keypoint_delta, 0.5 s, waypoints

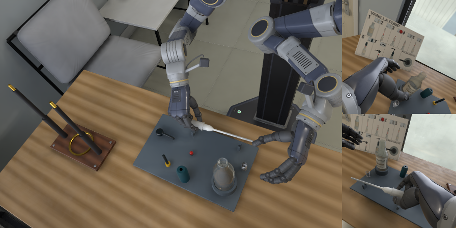R -60 755 444, 36 90 -23, -39 -8 -92, 9, tips 15 29 124, 16 62 125, 6 44 68, -10 40 60, -21 40 54. L 104 681 278, -86 50 -6, -7 0 100, 76, tips 15 -1 124, 21 -92 126, 4 -93 125, -12 -93 122, -28 -94 108. Base. Camera 842, -16 83 54, 98 19 0

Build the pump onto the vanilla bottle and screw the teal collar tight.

R535442490442503446468490463t501509498i501492498m500500496r500500497l500501498 L500500500501500495500500504t500500500i500500499m500500500r500500500l500500500
